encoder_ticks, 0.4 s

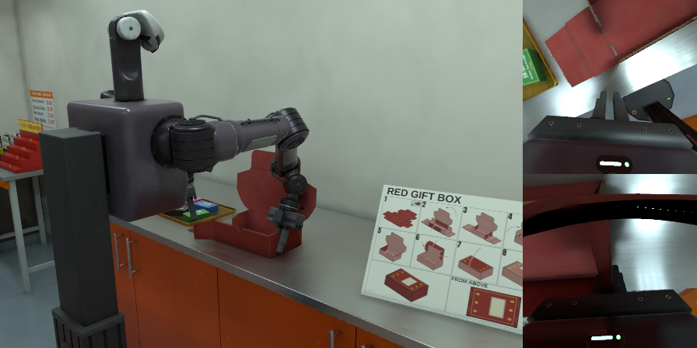R joints 93 5 -130 61 -72 42 139, 474 -99 26, -44 -2 -90, 5 -100 -1, 9. L joints 103 54 -115 135 -72 -17 137, 368 184 103, 22 -1 -98, -52 -85 -11, 12. Torso joints 834. Base. Camera -594 -1089 620, 69 68 -24, 70 -72 -2
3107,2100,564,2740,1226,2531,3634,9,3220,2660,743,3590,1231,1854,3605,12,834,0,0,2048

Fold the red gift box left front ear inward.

3093,2079,543,2709,1217,2563,3611,0,3109,2648,646,3541,1374,1638,3452,12,836,0,0,2048
